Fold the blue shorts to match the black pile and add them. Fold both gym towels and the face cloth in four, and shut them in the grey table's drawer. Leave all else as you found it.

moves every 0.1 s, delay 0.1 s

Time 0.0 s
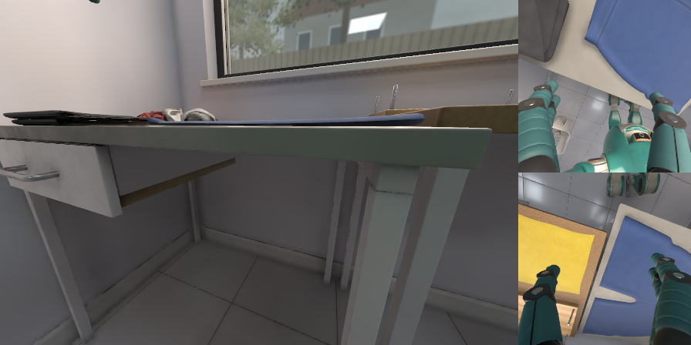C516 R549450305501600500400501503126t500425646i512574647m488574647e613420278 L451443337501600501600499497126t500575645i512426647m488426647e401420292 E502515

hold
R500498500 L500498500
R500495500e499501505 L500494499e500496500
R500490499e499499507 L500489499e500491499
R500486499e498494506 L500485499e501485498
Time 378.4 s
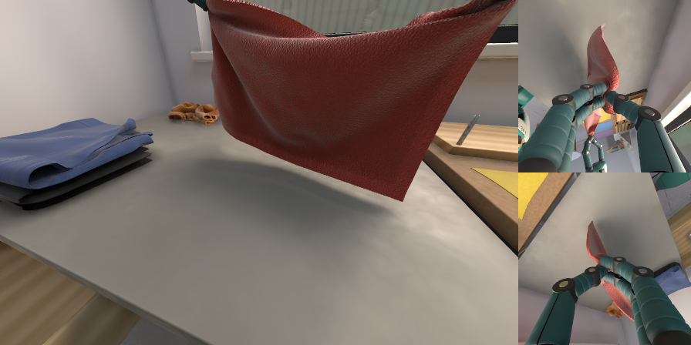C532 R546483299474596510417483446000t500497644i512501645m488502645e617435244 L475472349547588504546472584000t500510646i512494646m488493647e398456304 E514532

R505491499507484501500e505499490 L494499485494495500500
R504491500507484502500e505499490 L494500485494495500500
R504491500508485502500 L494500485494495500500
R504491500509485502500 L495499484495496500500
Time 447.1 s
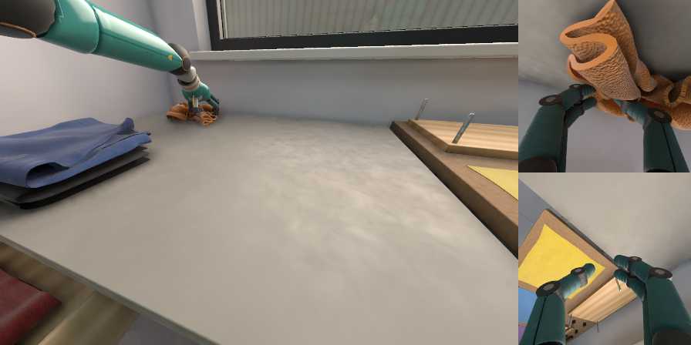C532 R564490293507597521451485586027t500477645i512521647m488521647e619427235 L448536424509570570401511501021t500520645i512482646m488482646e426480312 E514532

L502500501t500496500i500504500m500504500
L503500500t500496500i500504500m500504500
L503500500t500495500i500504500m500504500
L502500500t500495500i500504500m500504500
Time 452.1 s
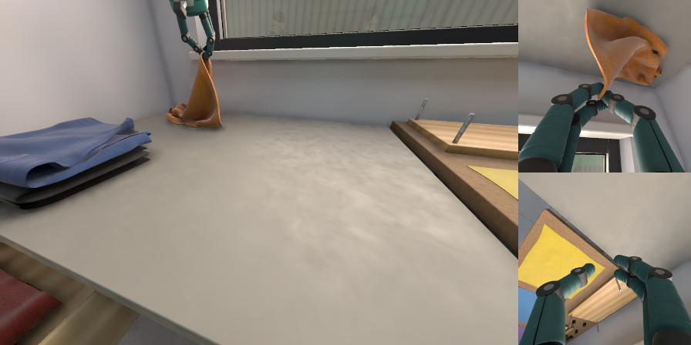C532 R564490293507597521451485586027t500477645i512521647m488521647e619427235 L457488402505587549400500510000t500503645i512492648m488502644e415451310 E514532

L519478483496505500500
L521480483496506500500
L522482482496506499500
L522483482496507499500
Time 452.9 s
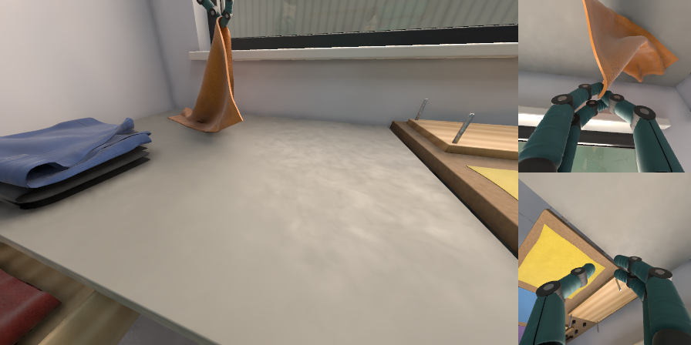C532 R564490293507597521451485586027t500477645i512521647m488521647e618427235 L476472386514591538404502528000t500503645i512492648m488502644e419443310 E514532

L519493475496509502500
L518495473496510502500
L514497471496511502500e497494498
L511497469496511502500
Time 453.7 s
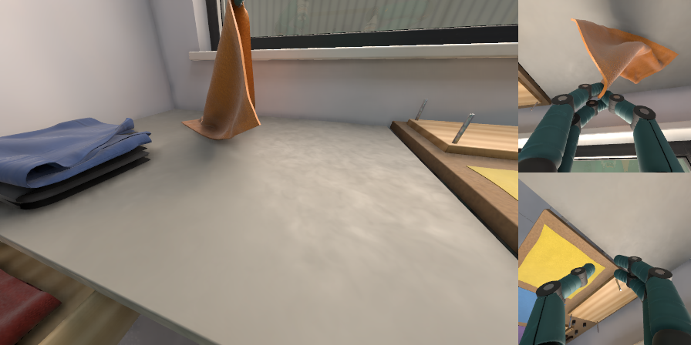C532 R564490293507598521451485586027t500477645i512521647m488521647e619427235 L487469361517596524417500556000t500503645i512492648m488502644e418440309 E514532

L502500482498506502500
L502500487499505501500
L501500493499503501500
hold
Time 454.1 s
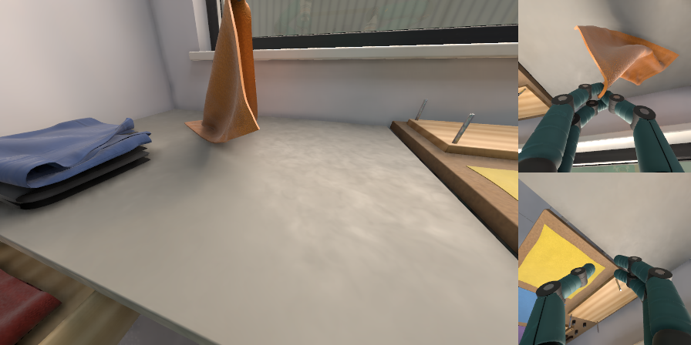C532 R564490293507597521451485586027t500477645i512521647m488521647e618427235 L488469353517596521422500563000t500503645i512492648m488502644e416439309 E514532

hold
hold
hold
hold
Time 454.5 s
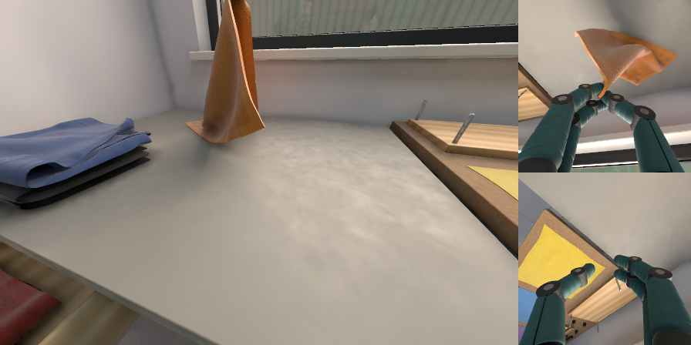C532 R564490293507597521451485586027t500477645i512521647m488521647e618427235 L488469353516597520422500563000t500503645i512492648m488502644e416439309 E514532

hold
hold
hold
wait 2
R499501502500501502500t500496500i500504500m500504500 L500498498
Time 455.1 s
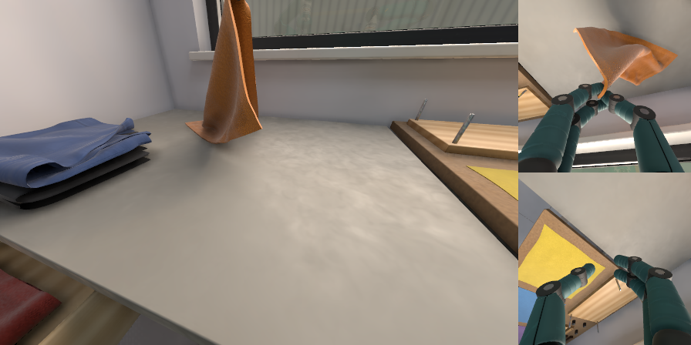C532 R564490293507597521451485586027t500477645i512521647m488521647e618427235 L488469353516597520422500563000t500503645i512492648m488502644e416439309 E514532

R497502504501502504500t500488500i500512500m500512500 L500496497501500499500
R496504506501504507500t500489500 L500492495502499499500
R495505508501505509500 L500490494502499499500
R494507510501506512500 L501487492502499499500
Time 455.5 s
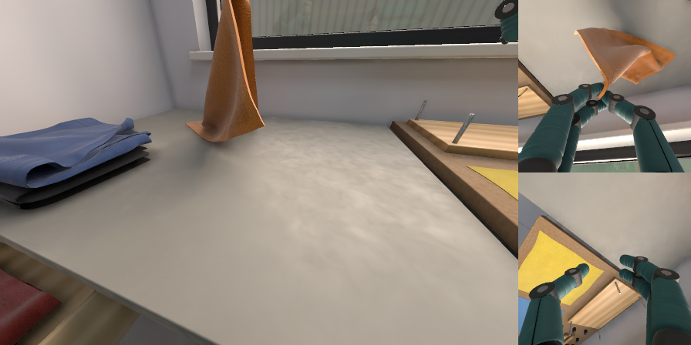C532 R562492295501598522456481587046t500468646i512531647m488531647e619428234 L488467352517596522422499562000t500503645i512492648m488502644e415439308 E514532

R493508511502507513500i500501500 L500486491502499499500
R492508512502508514500 L500485491503499499500
R492508512501508514500 L500485491503499499500
R492509512500508514500 L499485491503499499500
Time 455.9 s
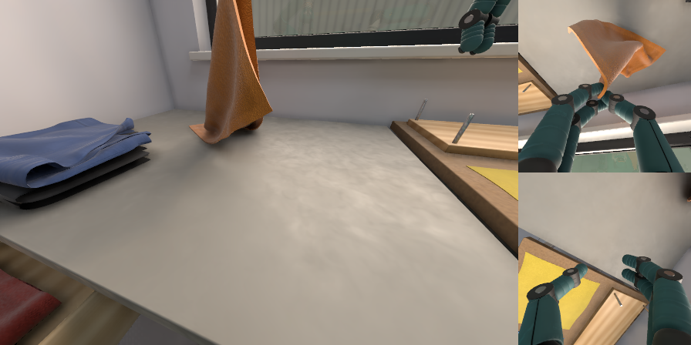C532 R558495300484596525470472591050t500466646i512533647m488533647e621432233 L488461348518595526421498561000t500503645i512492648m488502644e414436307 E514532

R492508512500508514500 L499485492503499499500
R492508512500507514500 L499484492503499499500
R492508512499507514500 L499484492503499499500
R492509512499507514500 L498484493502499499500
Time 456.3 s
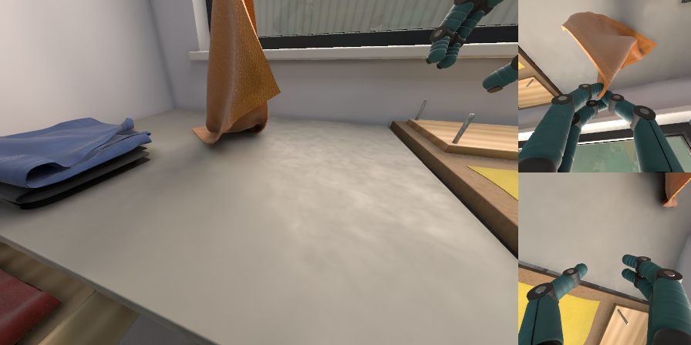C532 R555499305468591527487468594050t500466646i512533647m488533647e622436233 L488454344519593531420497560000t500503645i512492648m488502644e413433305 E514532

R492509512498508514500 L498484493502499498500
R492509512498508514500 L498484493503499498500
R492509512498507514500e501508504 L497485493503499499500
R492509511497507514500 L497485494503499499500
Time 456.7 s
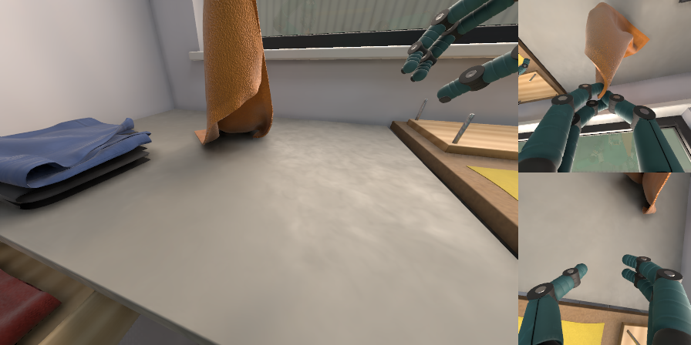C532 R550502310453583529504470595050t500466646i512533647m488533647e623441235 L487447342521591535419496558000t500503645i512492648m488502644e411430304 E514532

R493508511497507514500 L497485495502499499500
R493508510497507514500 L497486495502499499500
R493508510497507513500 L497486495503499498500
R493508509496507513500 L496486495503499498500
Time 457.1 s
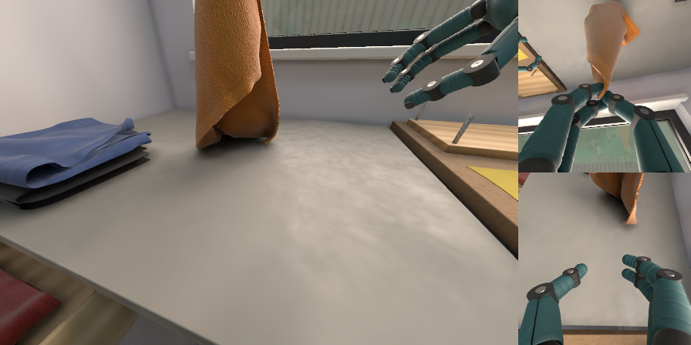C532 R547506315440574530520477595050t500466646i512533647m488533647e624445237 L486441339522590539418496557000t500503645i512492648m488502644e410428302 E514532

R494507509496507514500 L496486495502499499500
R494508510496506514500 L497486496502499499500
R494508509496506513500 L497487496502499499500
R495507508496506512500 L496489497502499499500
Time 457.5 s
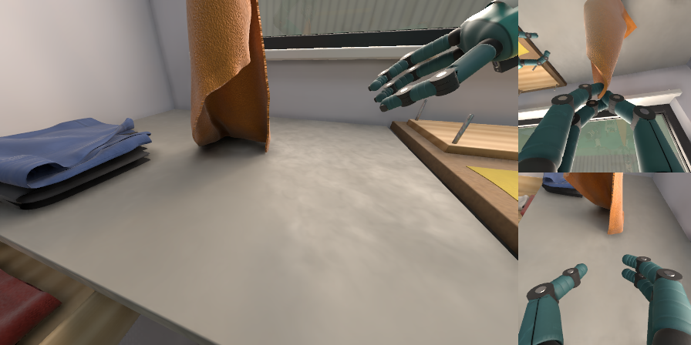C532 R544509319429562532533489594050t500466646i512533647m488533647e624453238 L484435338523588542417495555000t500503645i512492648m488502644e409425301 E514532

R495505506496505510500 L496490498502499499500
R496504504497503508500 L497492499
R498502503498502506500 L498494499
R499502502
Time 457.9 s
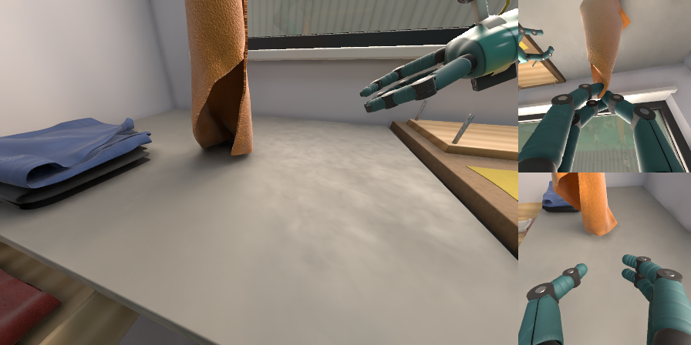C532 R542511322423554534540499592050t500466646i512533647m488533647e624459239 L483431337524586544416495554000t500503645i512492648m488502644e408424300 E514532

hold
hold
hold
hold
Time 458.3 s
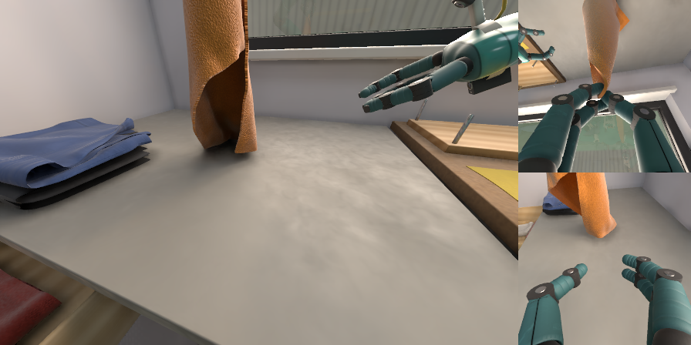C532 R542511322422553534540500592050t500466646i512533647m488533647e624461240 L482431337524587544416495554000t500503645i512492648m488502644e408424300 E514532

hold
hold
hold
hold
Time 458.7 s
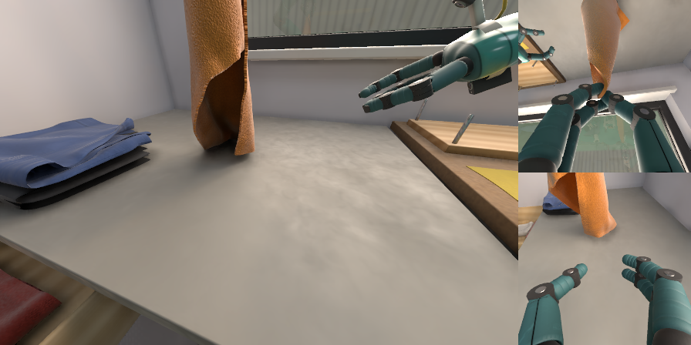C532 R542511322422553534540500592050t500466646i512533647m488533647e624461240 L482431337524587544416495554000t500503645i512492648m488502644e408424300 E514532

hold
hold
hold
hold
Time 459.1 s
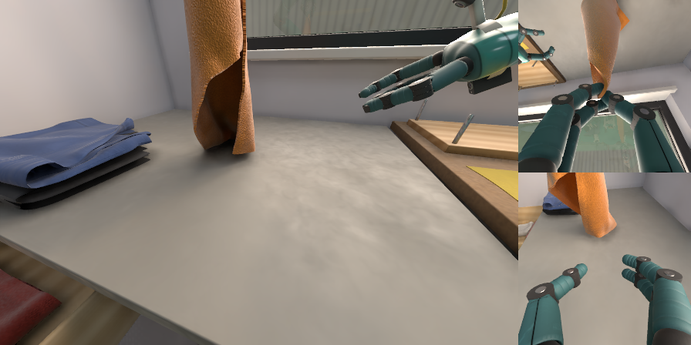C532 R542511322422553534540500592050t500466646i512533647m488533647e624461240 L482431337524587544416495554000t500503645i512492648m488502644e408424300 E514532

hold
hold
hold
hold
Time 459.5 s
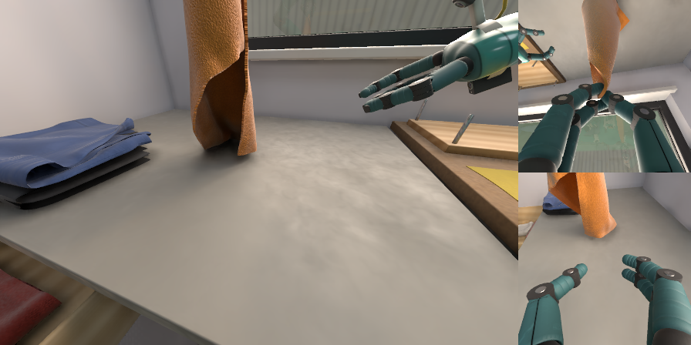C532 R542511322422553534540500592050t500466646i512533647m488533647e624461240 L482431337524587544416495554000t500503645i512492648m488502644e408424300 E514532

hold
hold
hold
hold
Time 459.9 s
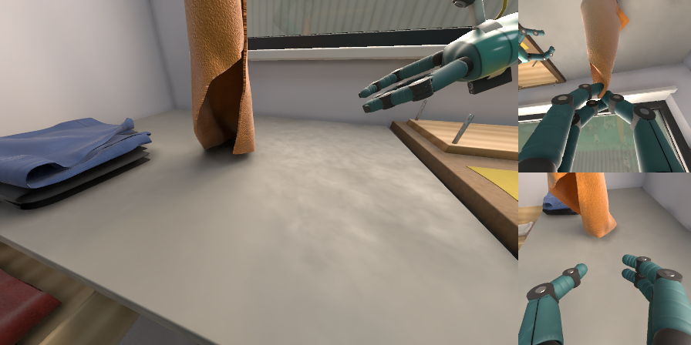C532 R542511322422553534540500592050t500466646i512533647m488533647e624461240 L482431337524587544416495554000t500503645i512492648m488502644e408424300 E514532

hold
hold
hold
hold
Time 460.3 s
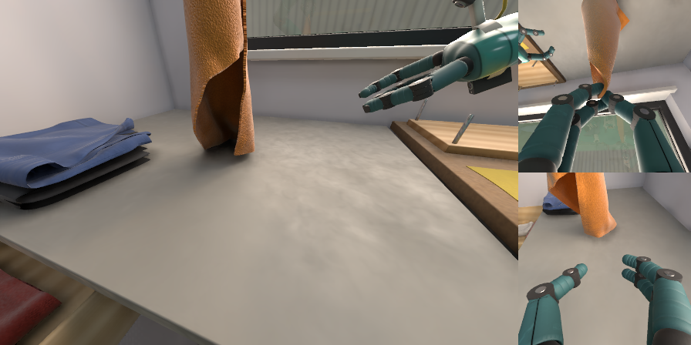C532 R542511322422553534540500592050t500466646i512533647m488533647e624461240 L482431337524587544416495554000t500503645i512492648m488502644e408424300 E514532

hold
hold
hold
hold
hold
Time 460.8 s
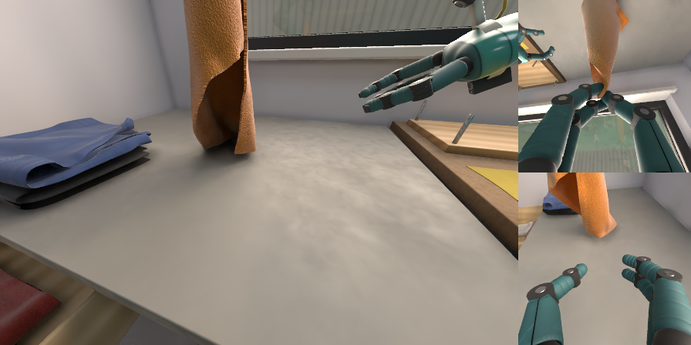C532 R542511322422553534540500592050t500466646i512533647m488533647e624461240 L482431337524587544416495554000t500503645i512492648m488502644e408424300 E514532

hold
hold
hold
hold
hold
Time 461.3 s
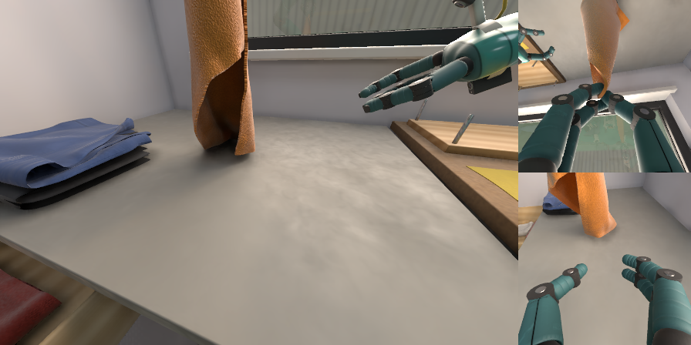C532 R542511322422553534540500592050t500466646i512533647m488533647e624461240 L482431337524587544416495554000t500503645i512492648m488502644e408424300 E514532

Re501512498
Re502521496
Re501525496
Re500524496
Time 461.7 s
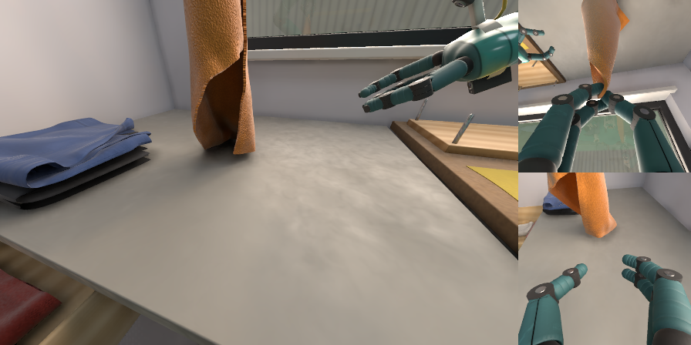C532 R542511322422553534540500592050t500466646i512533647m488533647e624465239 L482431337524587544416495554000t500503645i512492648m488502644e408424300 E514532

Re499525496
Re498526497
Re496528497
R499500500e495529497
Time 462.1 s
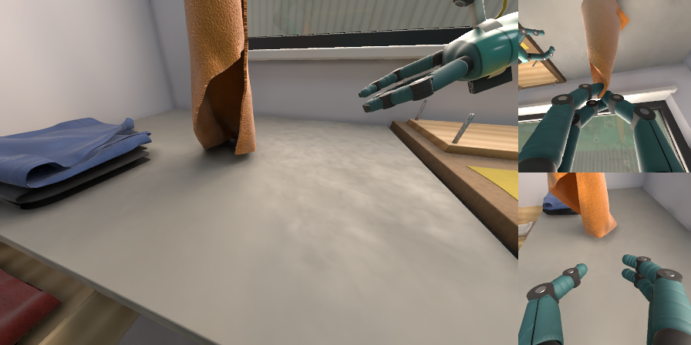C532 R542511322422553534540500592050t500466646i512533647m488533647e624476237 L482431337524587544416495554000t500503645i512492648m488502644e408424300 E514532

Re493530498
Re491532499
Re488532499
Re486533500
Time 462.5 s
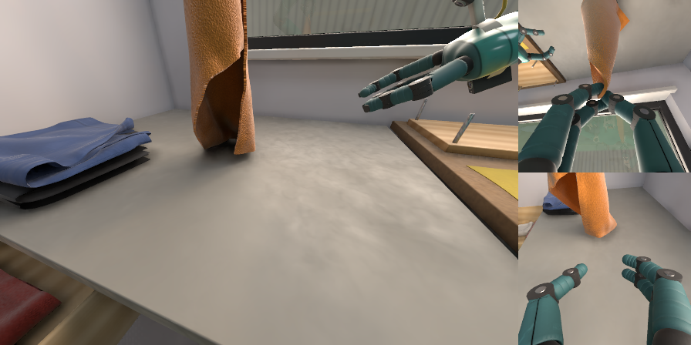C532 R541510322422553534540500592050t500466646i512533647m488533647e621488236 L482430337524587544416495554000t500503645i512492648m488502644e408424300 E514532

Re483533501
Re480534502
R500500500e480529503 L501499500501500499500
R501501499499502499500e487519501 L503500502501499499500
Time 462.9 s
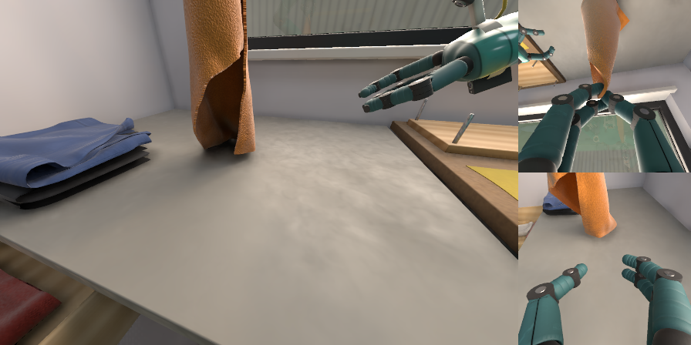C532 R542510322422553534540500592050t500466646i512533647m488533647e614503236 L482430337524587544416495554000t500503645i512492648m488502644e408423300 E514532

R502500500499504499500e495508499 L506500504501498499500
R502499500499506499500 L509499507501498498500
R502499500499508498500 L512499509501498497500
R503499500498510498500 L514499511502497496500
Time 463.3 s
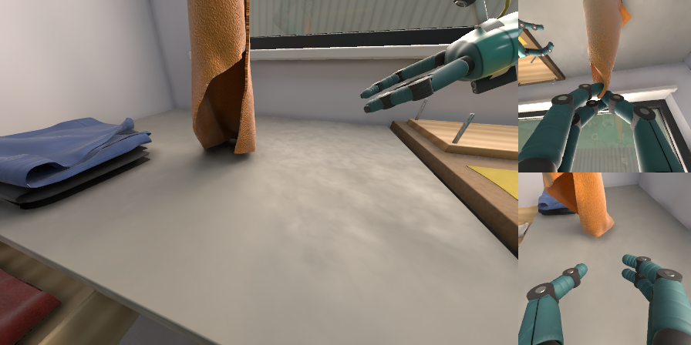C532 R542511322425554538545500589050t500466646i512533647m488533647e611508236 L485430338525585546415496552000t500503645i512492648m488502644e410424300 E514532

R503500500498511498500 L516500513502496496500
R502500500498512498500 L517500514502496496500
R502500501499512498500 L517499513502496496500
R501499502499512498500 L517499512502497496500
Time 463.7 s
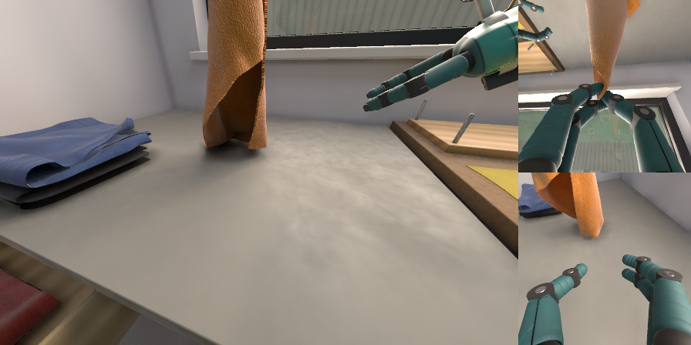C532 R544510323434558548559501581050t500466646i512533647m488533647e613507233 L492430344527583549412500548000t500503645i512492648m488502644e415424302 E514532

R501499502499512498500 L517499512502497496500
R501499502499512498500 L517499513502496496500
R501500502499512498500 L517499513502496496500
R500500503499512499500 L517500513502497496500
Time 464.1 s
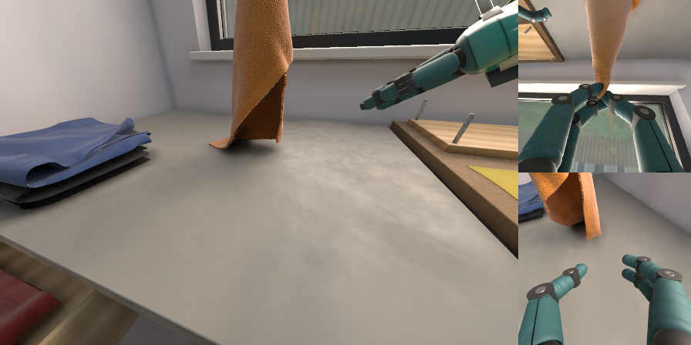C532 R545510324445560558573500569050t500466646i512533647m488533647e613507233 L499430349529580553410504543000t500503645i512492648m488502644e421424304 E514532

R499501503499512499500 L517500512502497496500e511498501
R499502504500513499500 L516500512502497496500
R498502504500513499500 L517499512502497496500
R496503504500512499500 L516500512502497496500
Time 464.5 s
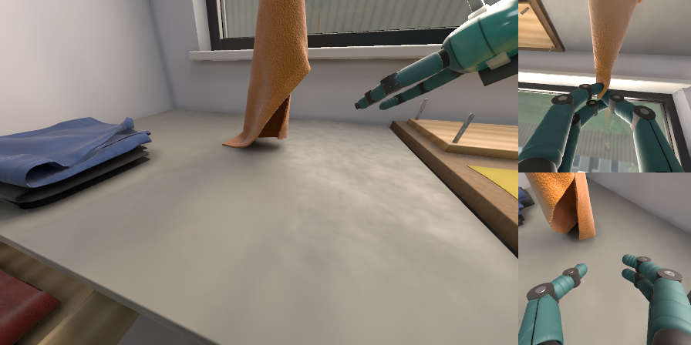C532 R545511325458562566584500554050t500466646i512533647m488533647e611508235 L506429355531577556408508539000t500503645i512492648m488502644e426423305 E514532

R495504505500512499500 L516500511502498497500
R494505506500512500500 L515500511502498497500
R493506506500512500500 L516500511502497497500
R493507507501513500500 L516500511501497496500
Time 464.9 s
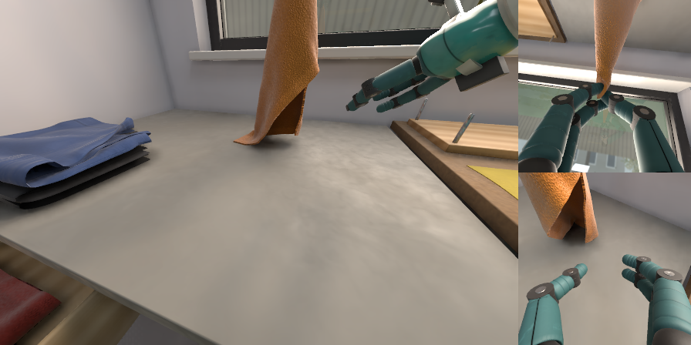C532 R543512328471562573593499538050t500466646i512533647m488533647e606512238 L513429360532574559407512536000t500503645i512492648m488502644e432424306 E514532

R492507508501513500500 L515500510501498496500
R491508508501512500500 L514500510502498497500
R490509508501512500500 L514500510502498497500
R489509508501513500500 L515500509501498497500
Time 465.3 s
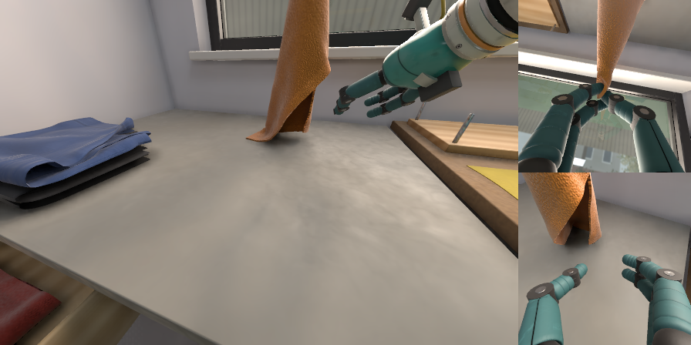C532 R540515331485561578598499520050t500466646i512533647m488533647e598517243 L520429365534571561407516533000t500503645i512492648m488502644e439424306 E514532

R489508508501512501500 L514500509501498498500
R490508507502510501500 L512500508501498498500
R492507506502509500500 L510500506501499498500
R493505505501507500500 L506500505501499498500
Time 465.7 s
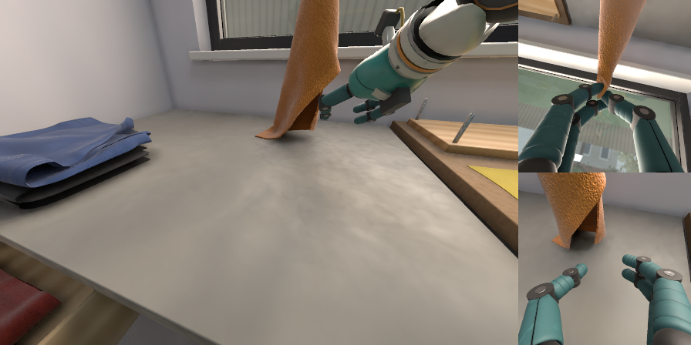C532 R536519335498560580600500502050t500466646i512533647m488533647e588521247 L526429368534570563407519530000t500503644i512492648m488502644e445425306 E514532

R495503503500504500500e493500505 L504499503
R498501501500502500500e499498502 L502500502
hold
hold
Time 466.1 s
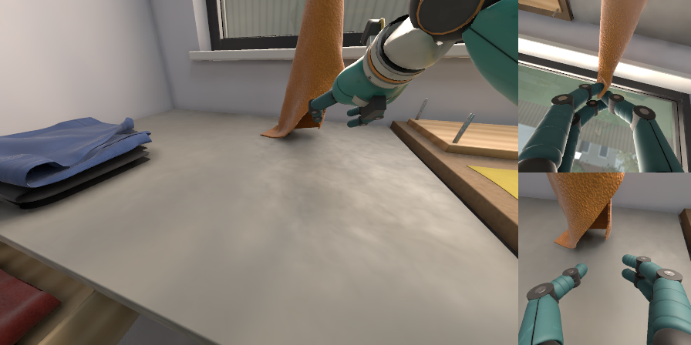C532 R534520336504559581600500495050t500466646i512533647m488533647e584522249 L528429370535568564407520530000t500503644i512492648m488502644e447425306 E514532

hold
hold
hold
hold
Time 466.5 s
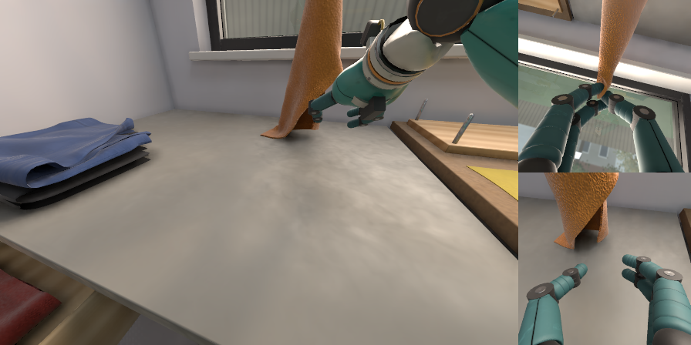C532 R534520336504559581600500495050t500466646i512533647m488533647e584522249 L528430370535568564407520530000t500503644i512492648m488502644e447425306 E514532

hold
hold
hold
hold
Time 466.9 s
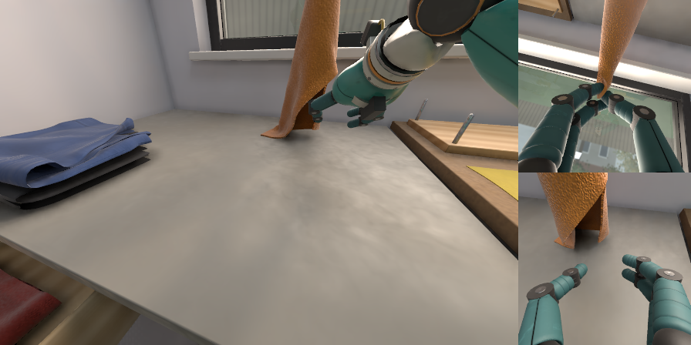C532 R534520336504559581600500495050t500466646i512533647m488533647e584522249 L528430370535568564407520530000t500503644i512492648m488502644e447425306 E514532

hold
hold
hold
hold
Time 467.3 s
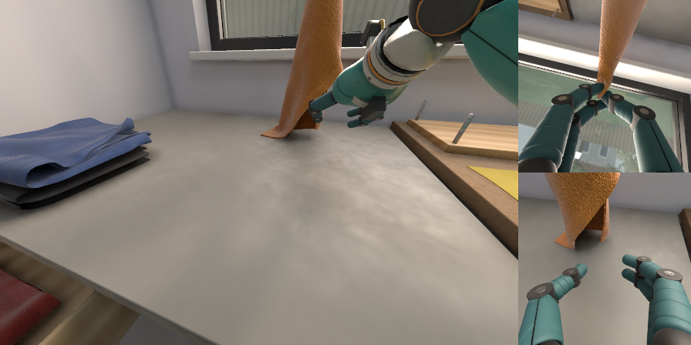C532 R534520336504559581600500495050t500466646i512533647m488533647e584522249 L528430370535568564407520530000t500503644i512492648m488502644e447425306 E514532

hold
hold
hold
hold
